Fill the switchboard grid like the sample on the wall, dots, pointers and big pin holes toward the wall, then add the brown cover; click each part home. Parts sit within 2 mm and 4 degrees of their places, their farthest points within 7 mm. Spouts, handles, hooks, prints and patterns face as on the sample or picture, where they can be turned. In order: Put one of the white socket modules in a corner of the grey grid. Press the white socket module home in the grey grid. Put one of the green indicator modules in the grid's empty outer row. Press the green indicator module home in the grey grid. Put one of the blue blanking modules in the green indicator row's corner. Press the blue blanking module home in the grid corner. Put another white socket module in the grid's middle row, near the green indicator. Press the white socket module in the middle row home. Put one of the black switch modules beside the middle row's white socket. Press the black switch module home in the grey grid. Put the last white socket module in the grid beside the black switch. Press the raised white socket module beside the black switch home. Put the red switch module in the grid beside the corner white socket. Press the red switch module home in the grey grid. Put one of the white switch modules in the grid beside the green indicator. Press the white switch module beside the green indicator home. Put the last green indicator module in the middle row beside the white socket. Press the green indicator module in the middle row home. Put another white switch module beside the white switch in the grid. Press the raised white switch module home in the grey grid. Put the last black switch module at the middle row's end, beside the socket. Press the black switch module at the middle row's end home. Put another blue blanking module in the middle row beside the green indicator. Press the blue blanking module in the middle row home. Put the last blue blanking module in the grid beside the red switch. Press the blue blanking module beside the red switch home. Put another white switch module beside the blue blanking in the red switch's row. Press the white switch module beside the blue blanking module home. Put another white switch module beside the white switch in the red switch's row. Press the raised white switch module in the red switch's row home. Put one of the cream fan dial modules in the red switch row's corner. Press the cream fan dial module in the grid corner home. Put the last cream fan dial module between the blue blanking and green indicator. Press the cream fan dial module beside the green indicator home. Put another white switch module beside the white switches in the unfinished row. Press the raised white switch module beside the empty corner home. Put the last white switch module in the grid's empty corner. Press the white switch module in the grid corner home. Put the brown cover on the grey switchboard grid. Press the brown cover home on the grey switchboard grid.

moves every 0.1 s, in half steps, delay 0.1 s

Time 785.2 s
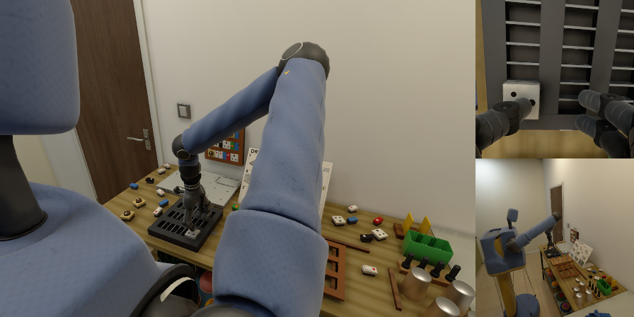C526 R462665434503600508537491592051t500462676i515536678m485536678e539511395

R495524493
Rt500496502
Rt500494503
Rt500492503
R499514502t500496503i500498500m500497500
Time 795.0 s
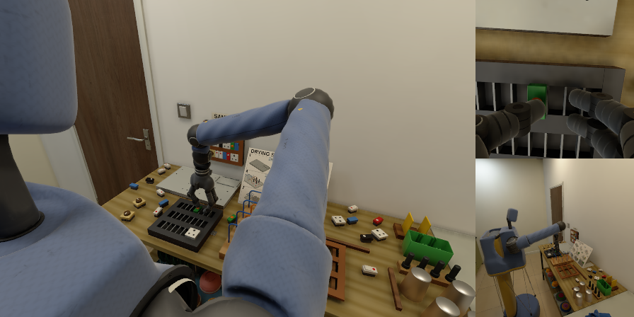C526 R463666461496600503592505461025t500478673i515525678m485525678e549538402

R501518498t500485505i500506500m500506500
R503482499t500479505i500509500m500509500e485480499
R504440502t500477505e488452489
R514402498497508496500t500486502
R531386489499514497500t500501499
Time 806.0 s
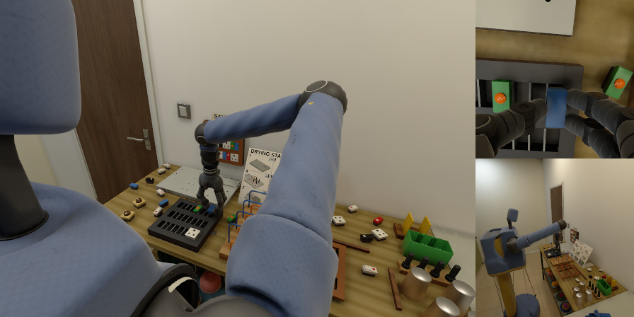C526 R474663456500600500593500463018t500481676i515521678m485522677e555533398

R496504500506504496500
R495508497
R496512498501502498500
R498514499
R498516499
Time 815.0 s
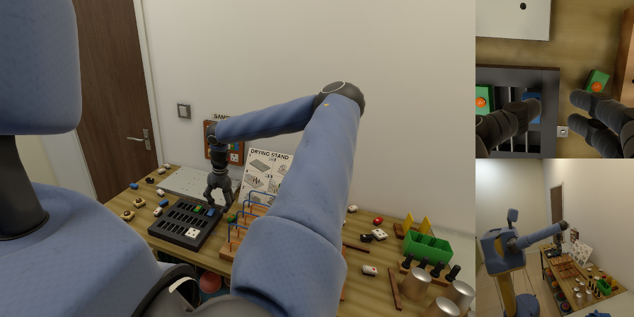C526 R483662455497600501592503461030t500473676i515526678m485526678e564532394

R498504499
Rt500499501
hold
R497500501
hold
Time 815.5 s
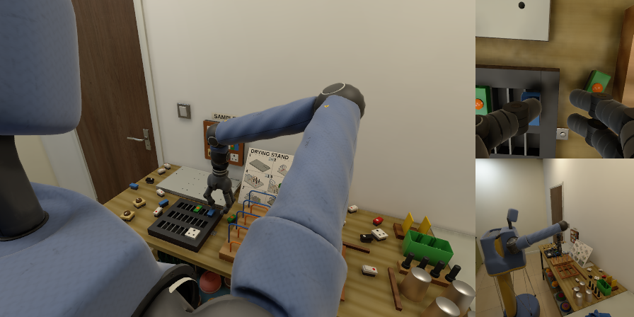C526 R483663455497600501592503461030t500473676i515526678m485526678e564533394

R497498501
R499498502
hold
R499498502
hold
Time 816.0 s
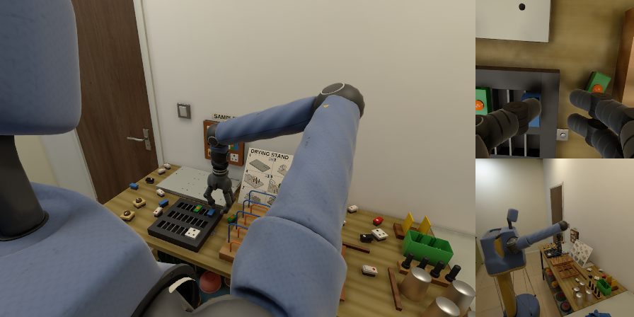C526 R483663456497600501592503461030t500473677i515526678m485526678e564533394

R499498502
hold
R499496502
hold
hold
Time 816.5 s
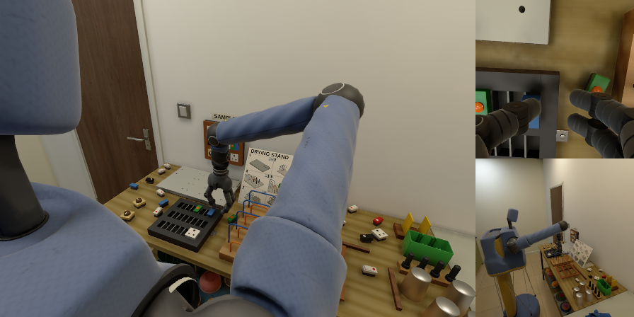C526 R483663456497600501592503461030t500473677i515526678m485526678e564533394

R497498501
hold
hold
hold
R498484499
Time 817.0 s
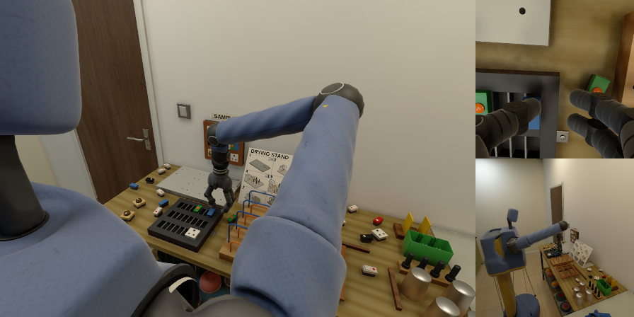C526 R483663457497600501592503461030t500473677i515526678m485526678e564533394

R497470496
R492470485
R487482473
R489492478
hold
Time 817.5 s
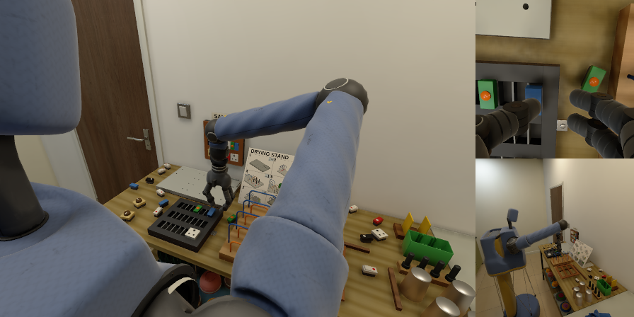C526 R482658453497600501592503461030t500473677i515526678m485526678e565530393

hold
hold
R501508507
R504518513
R503520513
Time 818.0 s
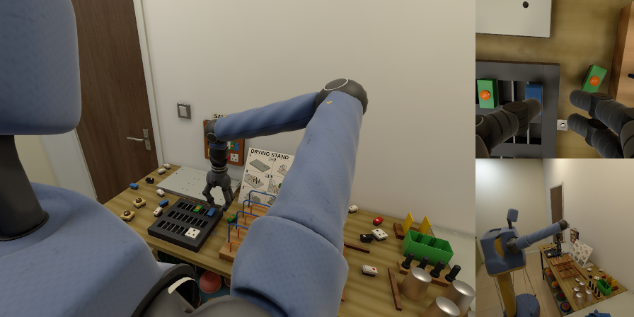C526 R482659454497600501592503461030t500473677i515526678m485526678e564531393

R500516504
R498512499
R496512498
R496514503
R497520505e494514508
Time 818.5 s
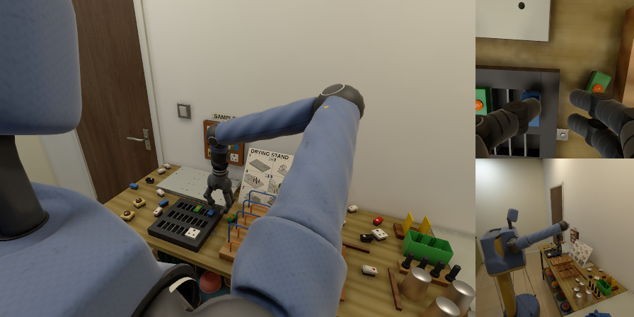C526 R483664456497600501592503461030t500473677i515526678m485526678e564534394

R495530504e490516511
R494536504t500499500e491526513
R496536500
Rt500494503
Rt500492505
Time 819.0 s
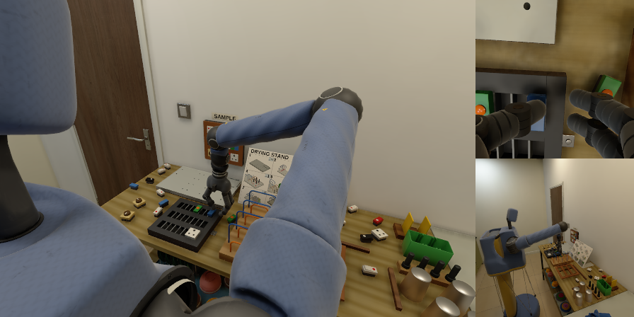C526 R481666457495600502592505461025t500479673i515526678m485526678e564536395

Rt500491506
Rt500489506
R502536496t500488507
R501542498t500487507
Rt500485507
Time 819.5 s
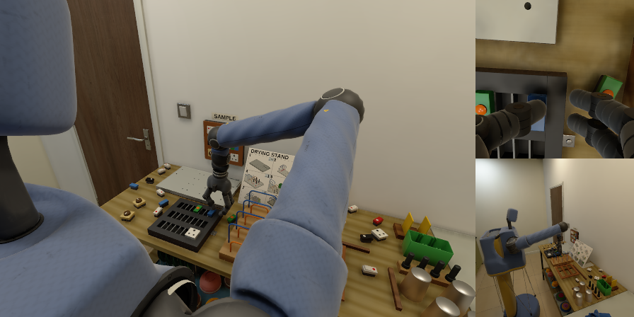C526 R481666457494600502592507462024t500479673i515526678m485526678e565537395

Rt500484508
Rt500482508
Rt500481508
R502538496t500480508
R501508498t500478508
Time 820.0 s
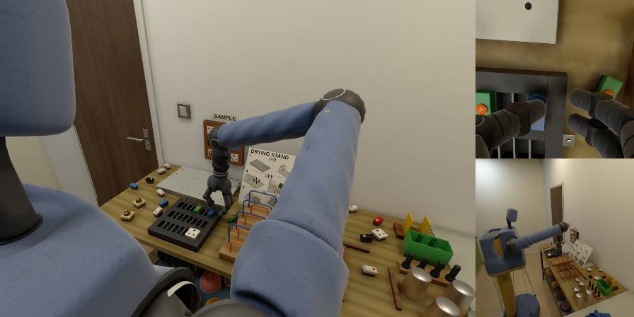C526 R481666457493600502592507462025t500479674i515526678m485526678e565537395

R500476496t500478508
R495458484t500480506
R491452469t500497500
R494466472t500512496
Rt500515495
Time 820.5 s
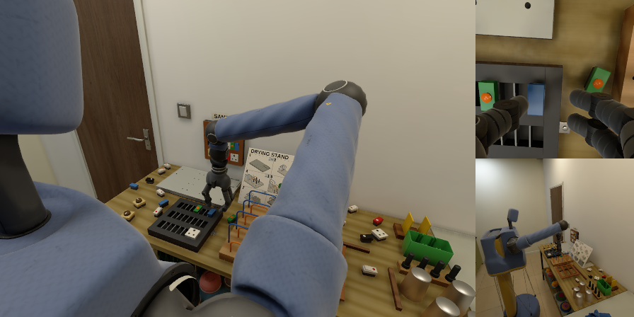C526 R481659454497600501592504461045t500458682i515526678m485526678e565532393

R499498497t500512496
hold
R497500501
hold
R496504491
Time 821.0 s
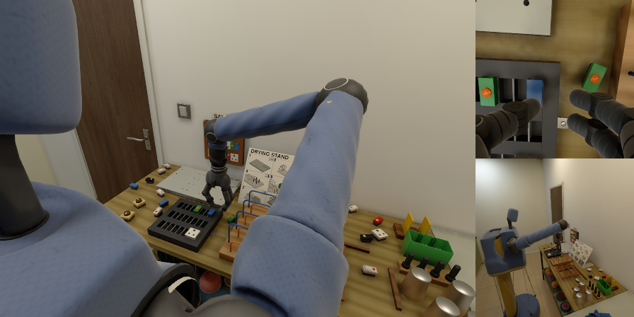C526 R482658453497600501592503461031t500472677i515526678m485526678e565530393

R492518480
R490526479
R493522487
R497514496
R498512499
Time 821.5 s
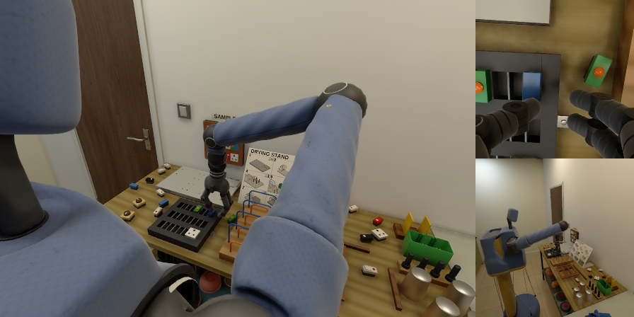C526 R481663450497600501592503461031t500472677i515526678m485526678e565533393

R498508499
R496504498
hold
hold
hold
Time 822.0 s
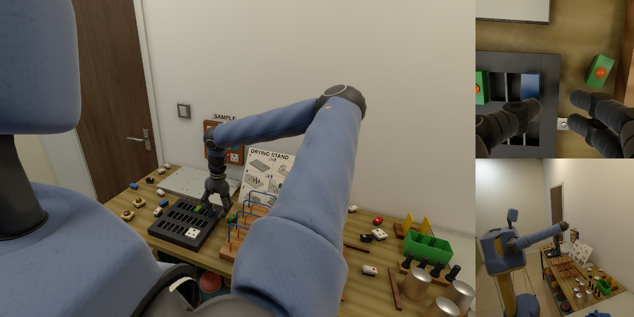C526 R481664450497600501592503461030t500473677i515526678m485526678e565534394

R496498498e497498501
R497498496
hold
R497498496
hold
hold
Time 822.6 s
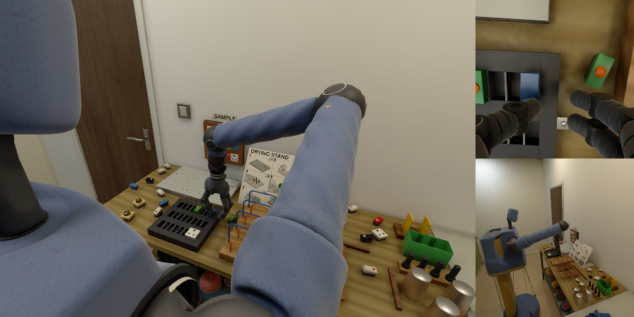C526 R481664449497600501592503461030t500473677i515526678m485526678e565534394

R496498498
R496498495
hold
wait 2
R497498496
hold
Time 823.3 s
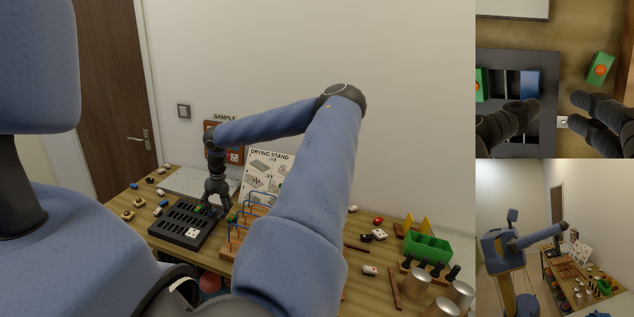C526 R480664449497600501592503461030t500473677i515526678m485526678e565533394

hold
hold
R497484501
R498470504
R503466517
R506472528
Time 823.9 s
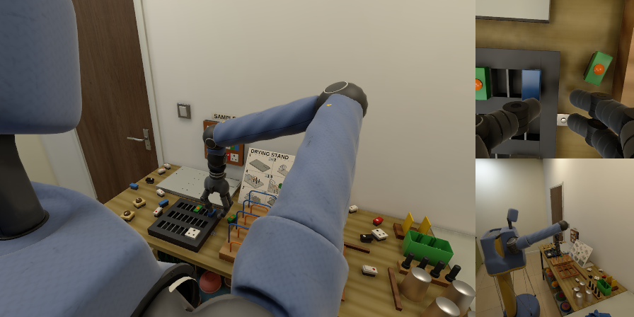C526 R480662449497600501592503461030t500473677i515526678m485526678e565532393

R504484522
hold
hold
R498498499
R499500497
R497506489
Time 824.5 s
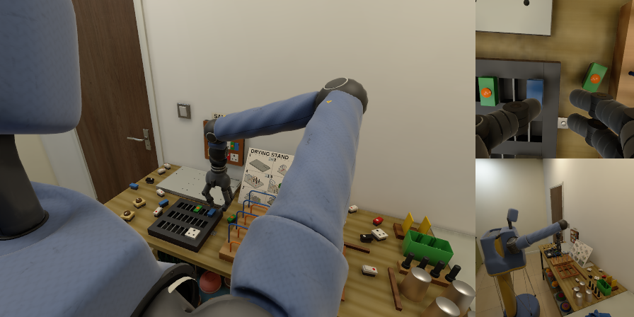C526 R482658453497600501592503461030t500473677i515526678m485526678e564530393

R494514481
R493518483
R495516493
R496512498
R498510499
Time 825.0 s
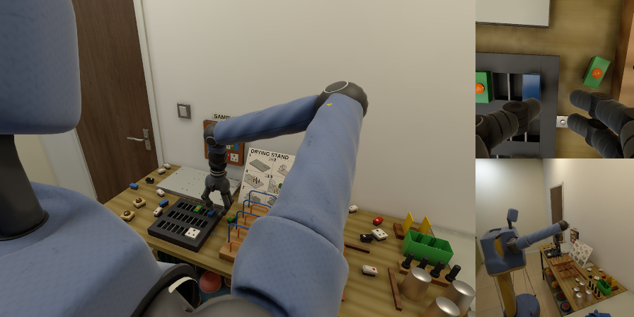C526 R481662451497600501592503461030t500473677i515526678m485526678e565532393

R498506499
hold
R496496498
hold
R496496495
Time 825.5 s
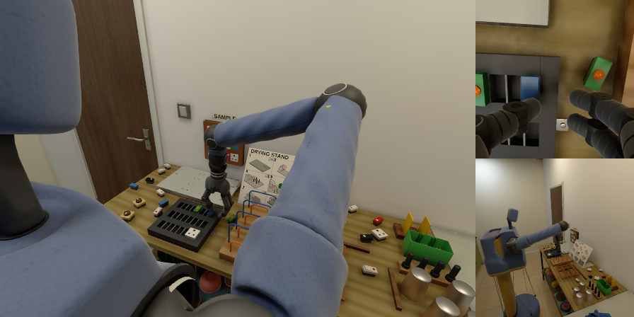C526 R481664451497600501592503461030t500473677i515526678m485526678e565533394

hold
R497496496
R497496496
hold
R496498495
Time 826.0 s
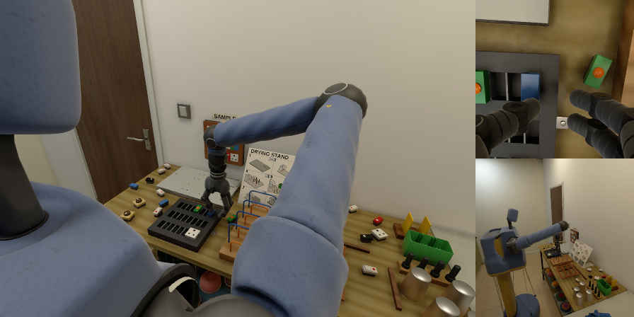C526 R481663450497600501592503461030t500473677i515526678m485526678e565533393

R496498495
R496498495
R497496496
R497496496
R496496495
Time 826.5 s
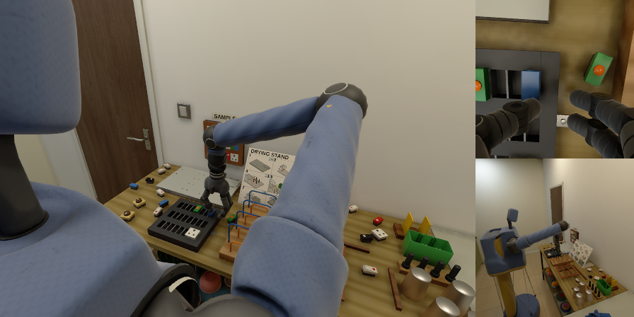C526 R481663449497600501592503461030t500473677i515526678m485526678e565533393

R496498495
hold
hold
hold
R492488512495498502500t500497500i500503500m500503500
R485480526489496503500
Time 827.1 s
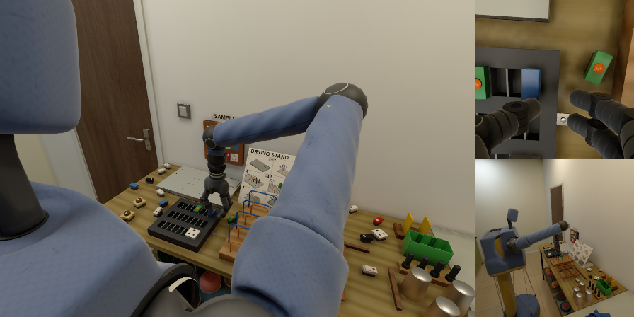C526 R480663449497600501592503461030t500473677i515526678m485526678e565533393

R477484540482496504500
R475494544480496503500i500501500
R479500532485496503500
R488502514
R496502503
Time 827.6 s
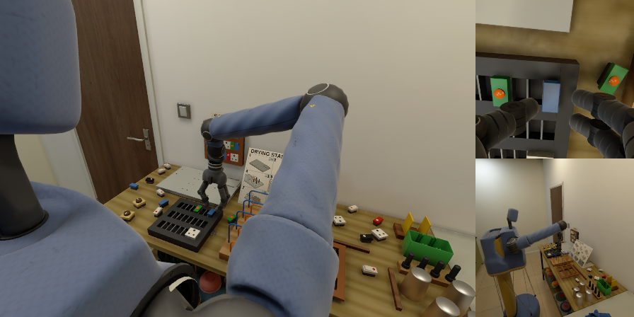C526 R476661457494599487593501464036t500470677i515529678m485529678e556535399

R498498499500500500500e492498503
hold
hold
R480498499509502496500t500505500i500496500m500496500
R466496501518502491500i500495500m500490500
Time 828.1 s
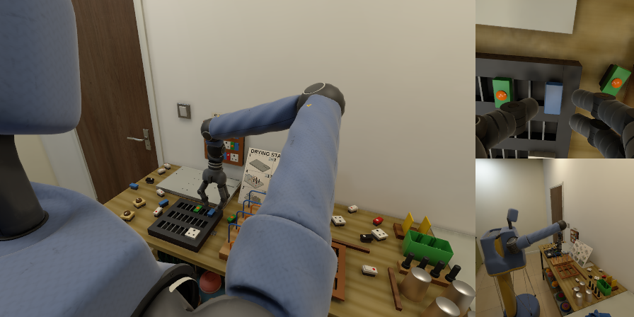C526 R476661458494599486593501464036t500470677i515529678m485529678e554534399

R462496501521502490500t500505500i500495500m500496500
R469500500517502493500t500505500i500495500m500495500
R482508500509502496500t500505500i500495500m500497500
R493514501t500502500i500499500m500499500
R498514499t500507498i500495499m500494499
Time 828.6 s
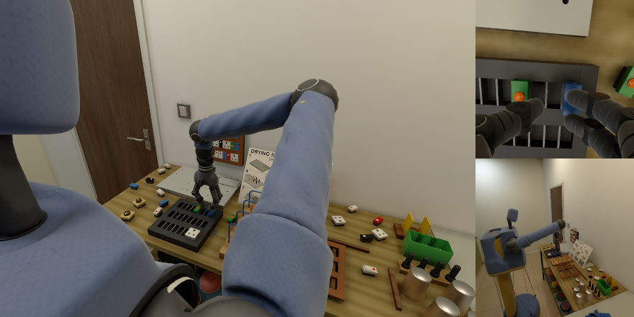C526 R469662458500600500593500463022t500477677i515522678m485521678e550532400

R498512499t500503499i500498499m500498499
R498510499t500508497i500494498m500495498
R496512498t500498501i500500501m500501501
R499518497
R499526497m500503502
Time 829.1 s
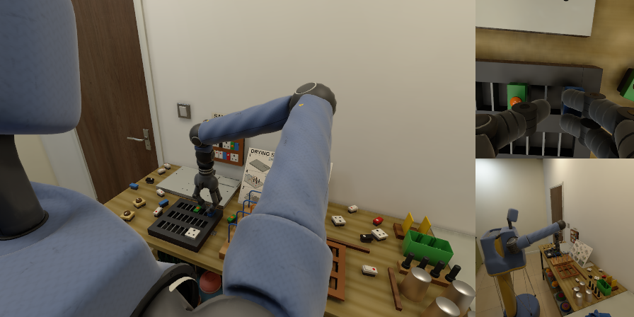C526 R469665458500600499593500463010t500484675i515517677m485516676e550535401

R499526497m500504503
Ri500505503m500506503
Ri500507503m500508504
R498524499502500501500i500508504m500509505
Rm500510505
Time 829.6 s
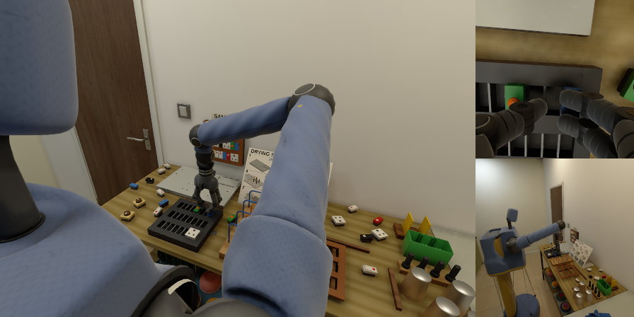C526 R469666458501600499593499463012t500480677i515515676m485514675e549535402

R499518497i500508505m500509505
R501512498t500495500i500514505m500515505
R508478497t500487500i500525504m500526504
R518440496499504502500t500479500i500537503m500532503
R530406493501510503500t500478500i500530499m500530499
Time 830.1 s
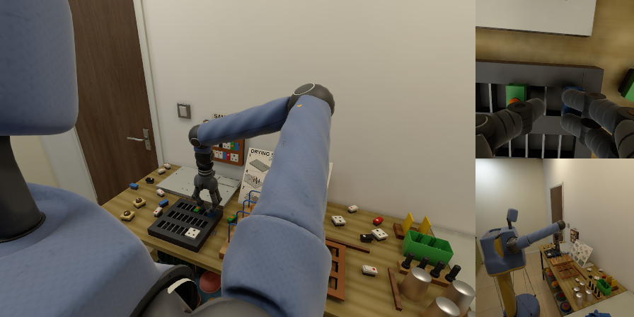C526 R470665458501600500593499463027t500475677i515525679m485525679e550535401

R542394488502512501500i500511498m500512498
R561406482500514500500i500499498m500501498e550444454
R574422482498514499500i500494499
R589438480498514499500
R595452477498514499500m500498500
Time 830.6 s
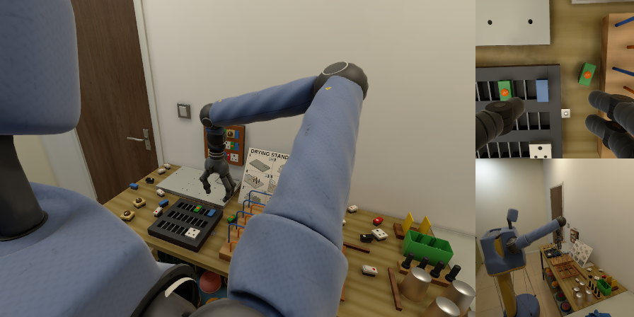C526 R483642455500600501588501453071t500454677i515547678m485547678e563520389

R600464475498514499500
R601472473498514499500
R605480470498516499500e570492442
R605486470498516499500
R605494470500514500500
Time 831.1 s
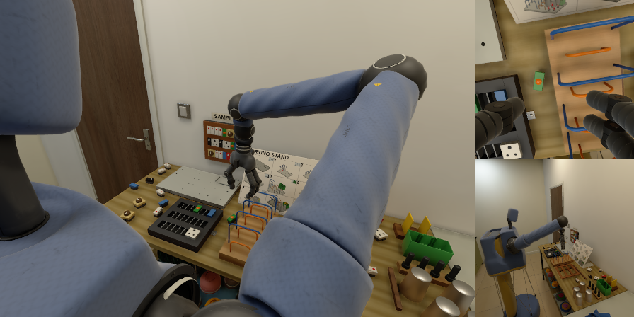C526 R510634449500600500581500442069t500454677i515545678m485545678e583516374

R605498470501514498500
R607500471499514497500e561508441
R604502472498514499500e556508443
R604504472498514499500e555512441
R605508470499514497500e555518441
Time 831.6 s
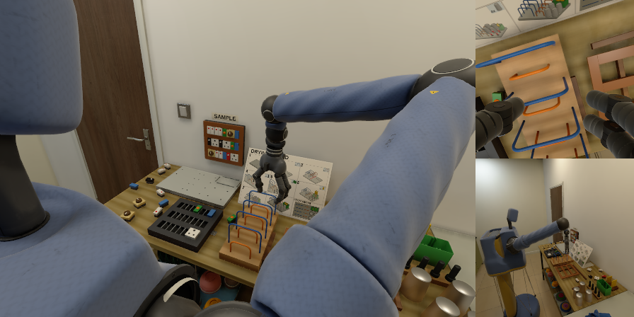C526 R539633442499600500573501432069t500454677i515545678m485545678e600517357

R606508473499514497500e550518442
R607508476501514498500e547518443
R606510478501514498500e544518444
R606510478501514498500e540520448
R607512480500514500500e535522453
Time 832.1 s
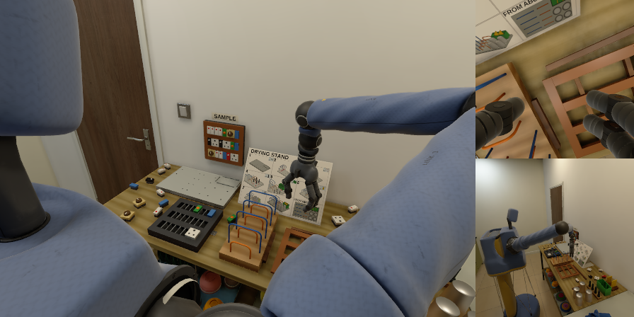C526 R567636435500600500564500423069t500454677i515545678m485545678e613521341

R606512482498514499500
R607514485499516497500
R606518487501516498500
R607520489501514498500
R608522490501514498500e518520478
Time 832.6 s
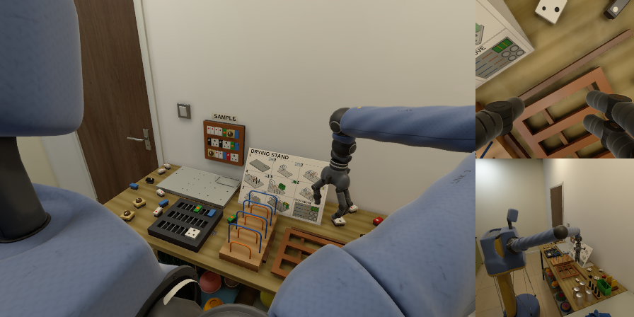C526 R596641431499600500553500415069t500454677i515545678m485545678e622526329

R606524495501514498500e514520487
R604526499501514498500
R602530503499514497500
R603532505500514496500
R604534508502514496500
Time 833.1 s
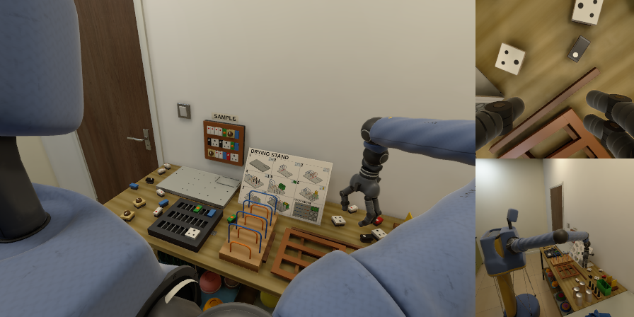C526 R624648430499600499542500409069t500454677i515545678m485545678e626532325

R603534505501514498500
R599538508501514498500e499536529
R591546511502512496500e495538536
R568552512502508496500
R542550510e498550535
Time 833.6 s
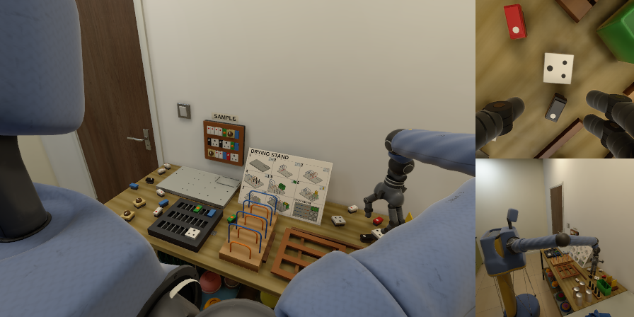C526 R651659432499600499530500405069t500454677i515545678m485545678e626540330

R517530506e501540521
hold
R496496500
hold
hold
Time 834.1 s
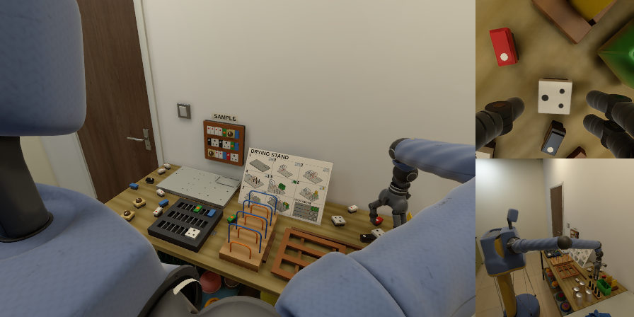C526 R657666433500600500529500404069t500454677i515545678m485545678e627546332

hold
R497496501
hold
hold
hold
